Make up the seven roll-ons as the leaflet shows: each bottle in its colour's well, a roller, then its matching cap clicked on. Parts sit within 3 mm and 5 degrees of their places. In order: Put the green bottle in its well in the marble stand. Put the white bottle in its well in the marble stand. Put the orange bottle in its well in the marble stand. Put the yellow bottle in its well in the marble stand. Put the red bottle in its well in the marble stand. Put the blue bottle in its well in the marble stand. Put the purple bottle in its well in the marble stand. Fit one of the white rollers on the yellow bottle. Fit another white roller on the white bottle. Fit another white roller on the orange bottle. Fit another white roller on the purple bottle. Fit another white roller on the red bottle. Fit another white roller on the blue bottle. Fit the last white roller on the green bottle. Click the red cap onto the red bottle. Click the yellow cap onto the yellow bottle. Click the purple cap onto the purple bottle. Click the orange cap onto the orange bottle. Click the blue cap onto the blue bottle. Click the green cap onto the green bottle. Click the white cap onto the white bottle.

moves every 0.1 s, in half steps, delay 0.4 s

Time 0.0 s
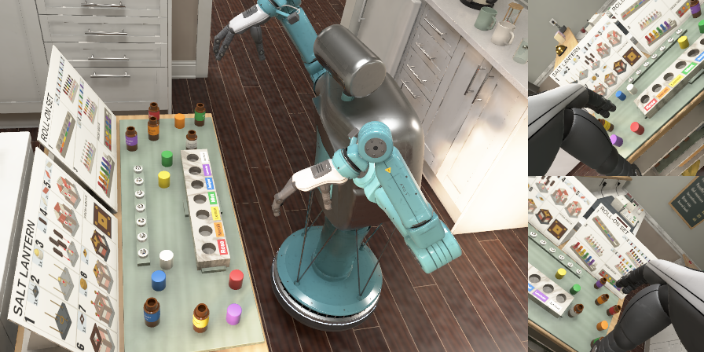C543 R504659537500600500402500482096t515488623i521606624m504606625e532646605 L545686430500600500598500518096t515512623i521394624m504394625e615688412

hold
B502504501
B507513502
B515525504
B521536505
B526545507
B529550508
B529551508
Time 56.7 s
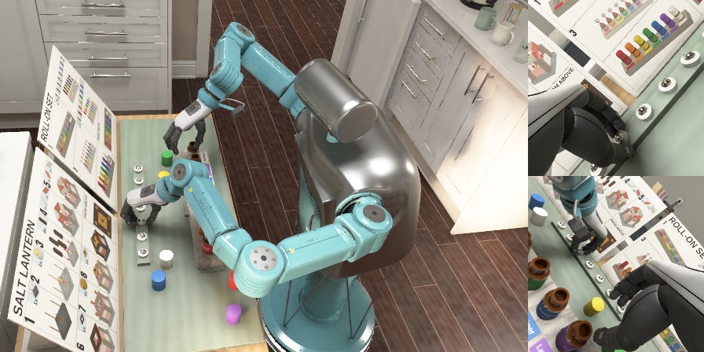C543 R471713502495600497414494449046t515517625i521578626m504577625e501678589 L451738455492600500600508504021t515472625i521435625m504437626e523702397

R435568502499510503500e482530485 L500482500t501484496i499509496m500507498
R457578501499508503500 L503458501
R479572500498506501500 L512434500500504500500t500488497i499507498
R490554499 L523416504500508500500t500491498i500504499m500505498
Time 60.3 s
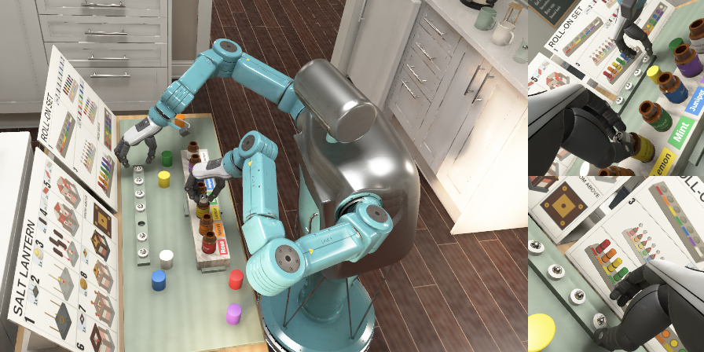C543 R440731503494600497408493461046t515516625i521578626m504577625e493688582 L490718462493600497599506487015t516470624i521439625m503439626e530689390

R500516500t500506500i500495500m500495500 L500502500t500496499i500502499m500502499
R502530499i500495500 L500506500t500501500i500500499m500499500
R502534499t500505500i500494500m500496500 L500506500t500501500i500499500
R502530499t500504500i500494500m500496500 Lt500502500i500498500m500498500
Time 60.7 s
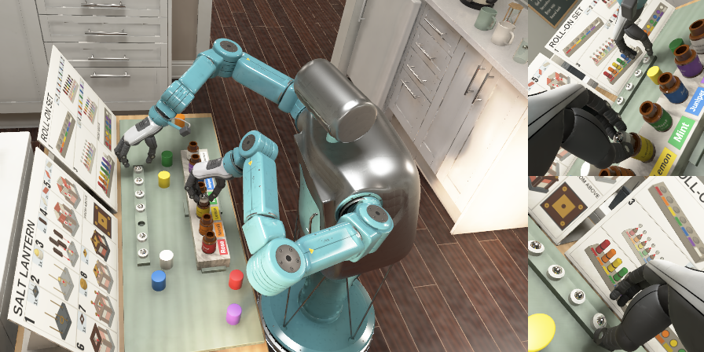C543 R440731503494600497408493461046t515516625i521578626m504577625e493688582 L490718462493600497599507487016t516470624i521440625m504439626e530688390

R501518502t500504500i500494500m500496500 L500500500498500501500t500502500i500497500m500498500
Rt500504500i500494500m500496500 Lt500505500i500494500m500494500
R500502500t500505500i500494500m500496500 Lt500508500i500490501m500489500
Rt500505500i500494500m500496500 L500498500t500506500
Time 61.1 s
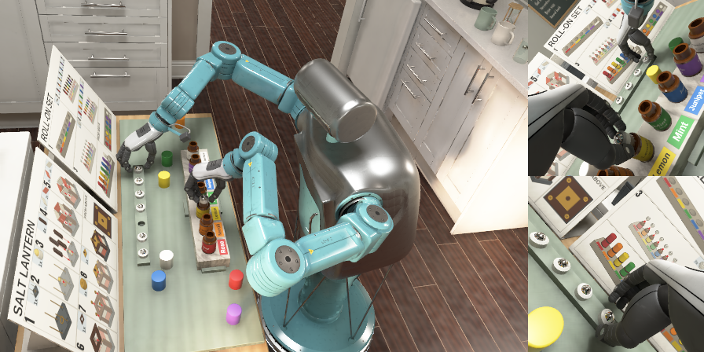C543 R440737502494600497408493461034t515522625i521571626m504572625e493691582 L490719462493600497599507487019t516472624i521438625m504438626e530689390

Rt500505500i500494500m500496501 L497478499
Rt500500499i500499499m500496500 L490458494502498499500i500497500
Ri500499499m500495500 L461460478502496499500e508482498
Rt500499500m500494500 L428476460502492499500
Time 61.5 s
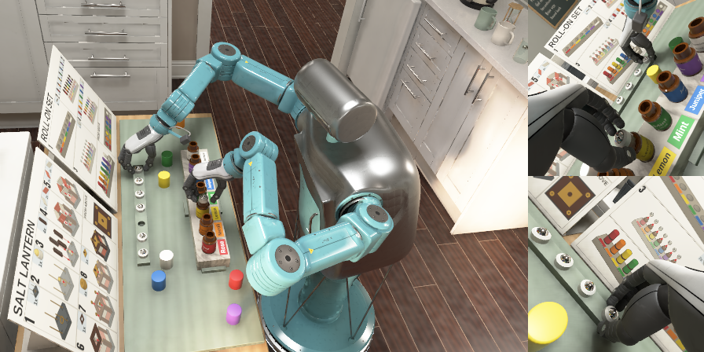C543 R440739503494600497408493461024t516527625i521564626m504567625e493692582 L490719462492600496599507487033t515478624i522430625m504430626e530689390

Rt500501500m500499500 L409490447503490501500
Rt500507499i500495499m500498499 L404500446503490501500
Rt501513497i500491498m500497498 L405516448504488503500
R500498500t501516495i500489496m500495497 L408534450504488503500
